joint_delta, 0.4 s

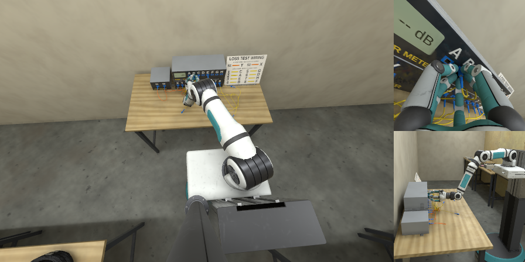R joints -20 84 68 -144 65 -99, 853 144 147, 98 -22 -3, -22 -97 -13, 22, tips 0 -17 146, 15 -2 148, 10 14 149, -13 17 149, -14 -3 147. Torso joints 867. Base. Camera 3 184 950, 41 -3 -91, -8 -100 0

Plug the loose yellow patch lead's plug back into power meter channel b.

R500501496500498499494t500507502i496501500m498499500r501499498l501501500 B500500500
